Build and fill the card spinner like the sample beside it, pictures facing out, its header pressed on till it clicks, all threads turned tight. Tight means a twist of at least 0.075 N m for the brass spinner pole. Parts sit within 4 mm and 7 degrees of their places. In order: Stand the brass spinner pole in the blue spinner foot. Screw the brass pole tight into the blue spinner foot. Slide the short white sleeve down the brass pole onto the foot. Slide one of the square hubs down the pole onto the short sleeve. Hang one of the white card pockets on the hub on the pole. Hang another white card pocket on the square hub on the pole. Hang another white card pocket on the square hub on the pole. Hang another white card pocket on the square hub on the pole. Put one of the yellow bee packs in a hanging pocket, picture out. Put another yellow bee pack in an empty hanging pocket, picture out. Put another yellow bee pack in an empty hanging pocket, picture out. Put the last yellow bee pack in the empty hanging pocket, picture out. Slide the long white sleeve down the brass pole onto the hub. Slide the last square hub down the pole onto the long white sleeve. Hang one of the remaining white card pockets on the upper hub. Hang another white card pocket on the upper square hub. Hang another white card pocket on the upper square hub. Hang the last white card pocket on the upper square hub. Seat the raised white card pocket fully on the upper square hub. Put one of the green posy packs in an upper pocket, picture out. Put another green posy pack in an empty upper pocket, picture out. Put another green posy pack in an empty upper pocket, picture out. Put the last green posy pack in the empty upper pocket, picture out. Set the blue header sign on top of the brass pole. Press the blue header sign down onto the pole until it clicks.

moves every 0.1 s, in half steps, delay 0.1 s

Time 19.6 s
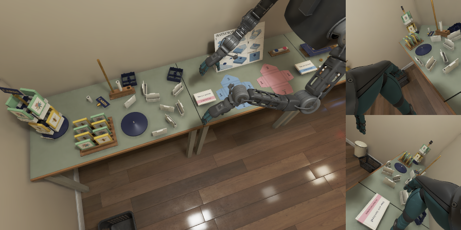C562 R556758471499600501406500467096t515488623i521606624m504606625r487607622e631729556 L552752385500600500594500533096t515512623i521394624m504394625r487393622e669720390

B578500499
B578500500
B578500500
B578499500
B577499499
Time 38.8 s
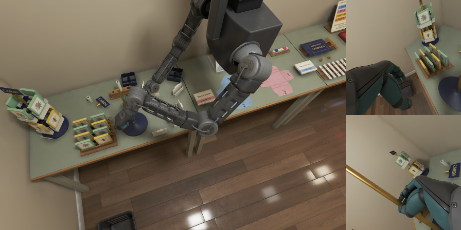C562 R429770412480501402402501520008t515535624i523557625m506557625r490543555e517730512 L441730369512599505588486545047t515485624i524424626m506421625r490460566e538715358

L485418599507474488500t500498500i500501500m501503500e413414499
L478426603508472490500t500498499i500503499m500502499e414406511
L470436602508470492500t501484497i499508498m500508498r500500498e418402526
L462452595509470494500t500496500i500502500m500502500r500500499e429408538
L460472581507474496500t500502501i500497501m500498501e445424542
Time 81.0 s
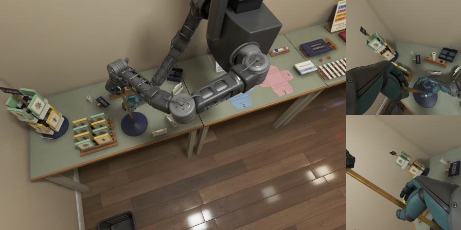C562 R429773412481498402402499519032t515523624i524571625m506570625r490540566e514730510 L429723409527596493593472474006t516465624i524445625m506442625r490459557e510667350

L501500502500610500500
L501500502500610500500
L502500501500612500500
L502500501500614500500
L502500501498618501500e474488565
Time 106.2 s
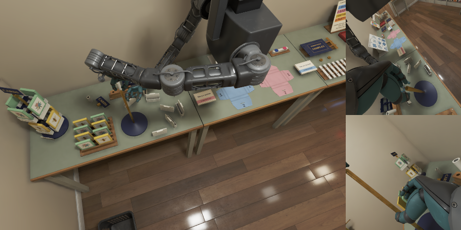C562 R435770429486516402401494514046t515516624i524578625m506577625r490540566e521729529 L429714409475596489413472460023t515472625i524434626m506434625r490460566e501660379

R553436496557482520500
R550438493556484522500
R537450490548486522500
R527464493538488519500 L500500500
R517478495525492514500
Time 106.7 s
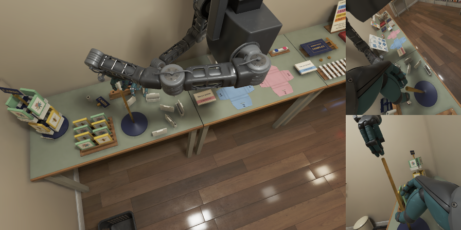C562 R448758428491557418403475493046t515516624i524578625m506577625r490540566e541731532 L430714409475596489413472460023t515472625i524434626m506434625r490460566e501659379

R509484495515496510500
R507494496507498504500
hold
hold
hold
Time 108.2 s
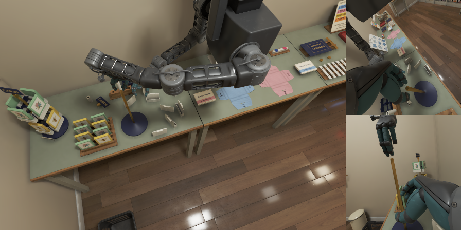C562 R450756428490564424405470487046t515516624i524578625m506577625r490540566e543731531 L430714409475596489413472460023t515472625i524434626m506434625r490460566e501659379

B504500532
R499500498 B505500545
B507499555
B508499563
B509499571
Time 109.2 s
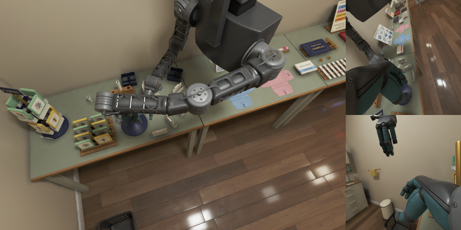C562 R461756381520564426417470452046t515516624i524578625m506577625r490540566e508731512 L449714356481596480435472429023t515472625i524434626m506434625r490460566e527659355

B509496578
B508496573
B507496566
B505496558
B504496548
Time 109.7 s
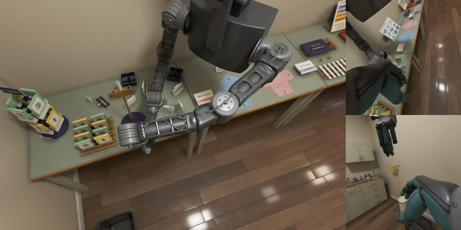C562 R478756354539564434433470432046t515516624i524578625m506577625r490540566e488731492 L473714327487596475456472415023t515472625i524434626m506434625r490460566e548659347

B503497537
B502498525
B501499512
hold
hold
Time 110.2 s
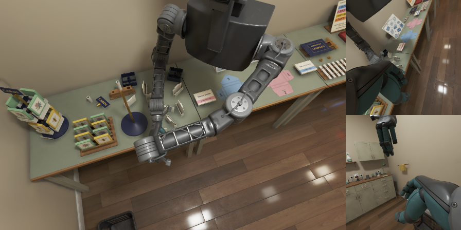C562 R488756344547564439442470424046t515516624i524578625m506577625r490540566e481731483 L487714317490596474467472410023t515472625i524434626m506434625r490460566e558659346

hold
hold
R503504520504496499500
R506510544510494497500
R499516579515498496500
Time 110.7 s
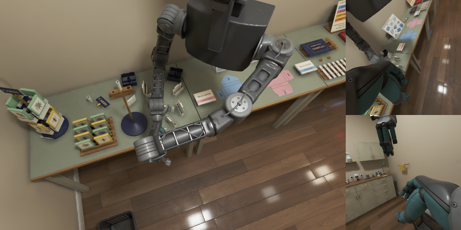C562 R488756345547565440442471424046t515516624i524578625m506577625r490540566e480731484 L486714317490596474466472410023t515472625i524434626m506434625r490460566e558659346

R490520600519506495500
R478524616523520494500
R465524617525532491500
R455524616525538491500
R445524612523540492500
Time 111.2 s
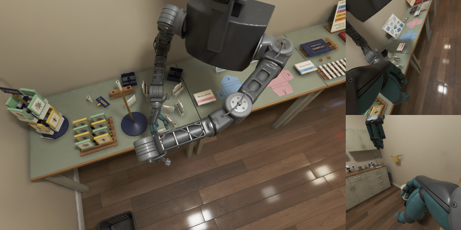C562 R484761371545572447433488427046t515516624i524578625m506577625r490540566e487723505 L486714317490596474466472410023t515472625i524434626m506434625r490460566e558659346

R437524610518540491500
R432522608516540489500
R424522603514538490500
R421520598512536491500e530462535
R416520595511536493500e506462536
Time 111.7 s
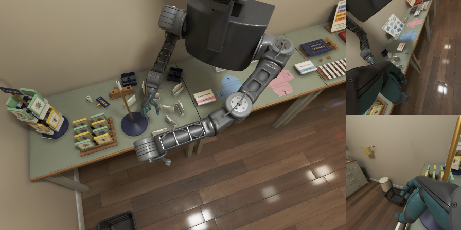C562 R467767399533577446412504453046t515516624i524578625m506577625r490540566e505712520 L486714317490596474466472410023t515472625i524434626m506434625r490460566e558659346

R414518594509536494500e498466532
R411518591509536494500
R410518589507536494500
R407518585505536495500
R404518582505538495500
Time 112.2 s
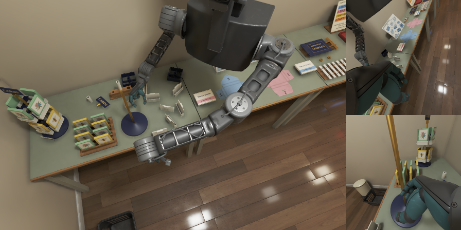C562 R444772422521579443402513483046t515516624i524578625m506577625r490540566e506705527 L486714317490596474466472410023t515472625i524434626m506434625r490460566e558659346

R401516579505538496500e499510490
R401516577503538497500
R396516576504540499500
R395516572504542499500
R396516568504542499500e483542461
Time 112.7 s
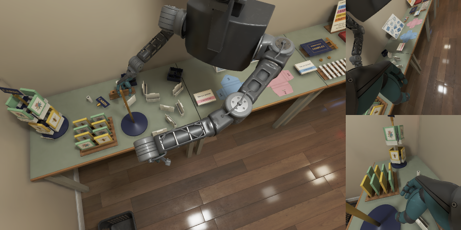C562 R418776442504581441403517516046t515516624i524578625m506577625r490540566e506707525 L486714317490596474466472410023t515472625i524434626m506434625r490460566e558659346

R394518566504544501500e462532473
R390518561505542503500e448532470
R387518556505538505500e446536461
R387520551506530507500
R385524548507522511500
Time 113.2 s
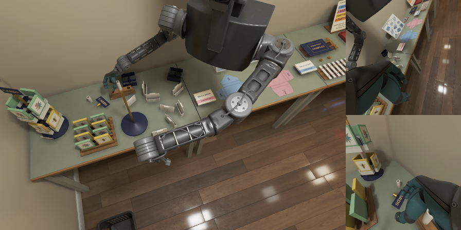C562 R389781458483582445415516550046t515516624i524578625m506577625r490540566e496716516 L486714317490596474466472410023t515472625i524434626m506434625r490460566e558659346

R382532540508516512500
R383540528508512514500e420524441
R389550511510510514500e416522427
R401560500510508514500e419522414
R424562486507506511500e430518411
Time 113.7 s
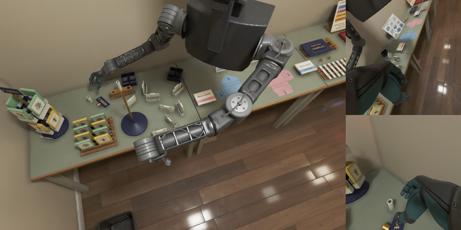C562 R359790467468582454422505563046t515516624i524578625m506577625r490540566e478723502 L486714317490596474466472410023t515472625i524434626m506434625r490460566e558659346

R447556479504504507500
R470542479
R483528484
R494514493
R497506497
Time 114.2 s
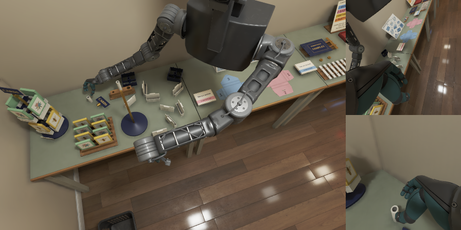C562 R347802463462582457424499565046t515516624i524578625m506577625r490540566e465725485 L486714317490596474466472410023t515472625i524434626m506434625r490460566e558659346

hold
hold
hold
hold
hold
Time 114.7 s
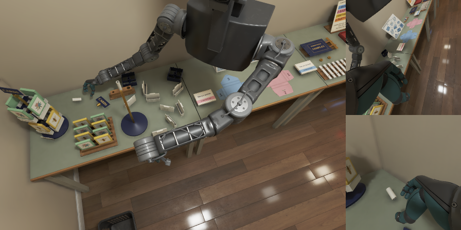C562 R346803463462582457424499565046t515516624i524578625m506577625r490540566e464725484 L486714317490596474466472410023t515472625i524434626m506434625r490460566e558659346

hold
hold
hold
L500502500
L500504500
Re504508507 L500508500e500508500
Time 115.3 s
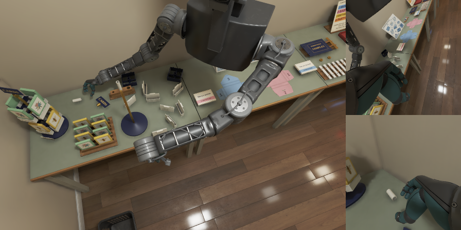C562 R346803463462582457424499565046t515516624i524578625m506577625r490540566e464725484 L486714317490596474466472410023t515472625i524434626m506434625r490460566e558659346

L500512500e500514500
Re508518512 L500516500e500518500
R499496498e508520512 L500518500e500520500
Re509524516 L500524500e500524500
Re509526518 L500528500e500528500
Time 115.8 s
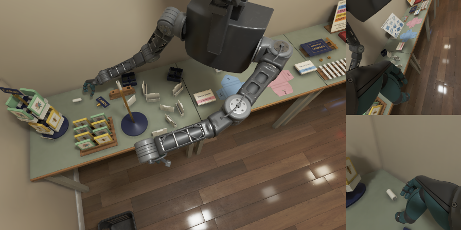C562 R346803463462582457424499565046t515516624i524578625m506577625r490540566e465728486 L486718317490596474466472410023t515472625i524434626m506434625r490460566e558663346

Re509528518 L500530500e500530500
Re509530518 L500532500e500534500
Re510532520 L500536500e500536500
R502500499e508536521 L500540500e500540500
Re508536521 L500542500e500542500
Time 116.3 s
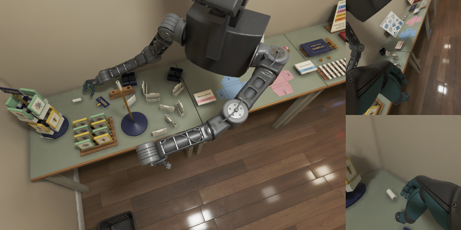C562 R346803463462582457424499565046t515516624i524578625m506577625r490540566e467736491 L486727317490596474466472410023t515472625i524434626m506434625r490460566e558671346

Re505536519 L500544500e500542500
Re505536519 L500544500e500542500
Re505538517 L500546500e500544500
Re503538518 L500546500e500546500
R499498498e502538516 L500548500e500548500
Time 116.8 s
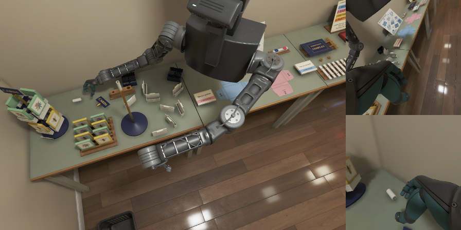C562 R346803463462582457424499565046t515516624i524578625m506577625r490540566e469745495 L486738317490596474466472410023t515472625i524434626m506434625r490460566e558682346

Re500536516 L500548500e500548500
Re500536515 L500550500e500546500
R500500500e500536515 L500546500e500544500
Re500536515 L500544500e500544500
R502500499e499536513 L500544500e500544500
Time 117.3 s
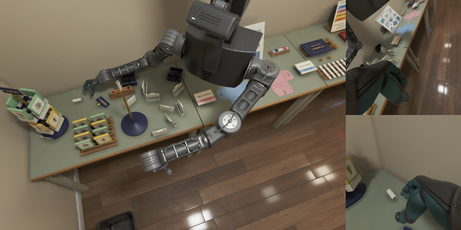C562 R346803463462582457424499565046t515516624i524578625m506577625r490540566e469755499 L486750317490596474466472410023t515472625i524434626m506434625r490460566e558694346

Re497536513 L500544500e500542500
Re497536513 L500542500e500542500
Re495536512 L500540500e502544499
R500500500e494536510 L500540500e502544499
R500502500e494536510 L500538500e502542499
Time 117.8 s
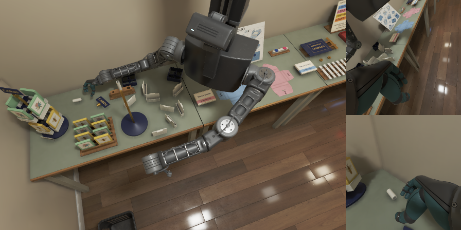C562 R346802463462582457424499565046t515516624i524578625m506577625r490540566e469764503 L486761317490596474466472410023t515472625i524434626m506434625r490460566e558705346

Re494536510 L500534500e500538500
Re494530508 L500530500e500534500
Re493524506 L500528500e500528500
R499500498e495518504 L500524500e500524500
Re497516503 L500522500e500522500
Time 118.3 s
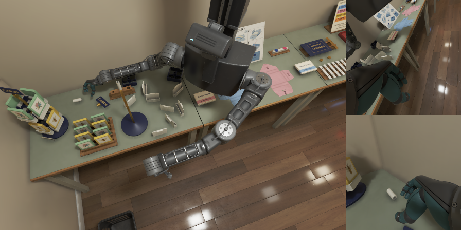C562 R346803463462582457424499565046t515516624i524578625m506577625r490540566e467772505 L486769317490596474466472410023t515472625i524434626m506434625r490460566e558714346

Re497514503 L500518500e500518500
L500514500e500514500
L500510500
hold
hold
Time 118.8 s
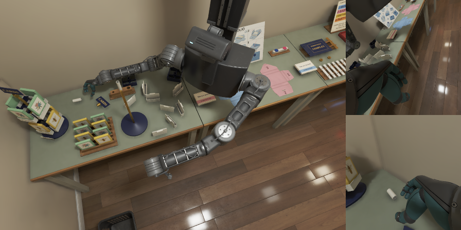C562 R346803463462582457424499565046t515516624i524578625m506577625r490540566e467775506 L486773317490596474466472410023t515472625i524434626m506434625r490460566e558718346

hold
R487490497502506491500
R470476496504516484500
R439470490505532480500
R420482489506546478500
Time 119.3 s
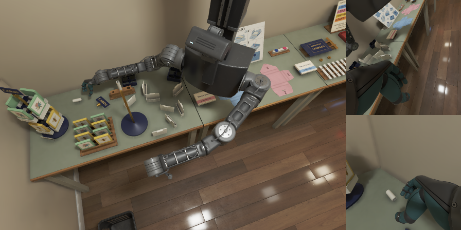C562 R343800463465585461429503571046t515516624i524578625m506577625r490540566e462774503 L486773317490596474466472410023t515472625i524434626m506434625r490460566e558718346

R421510490507556486500
R434534495508558498500
R458552499510550506500e449484427
R475548499508540508500e465488441
R484536500506526507500e478494458
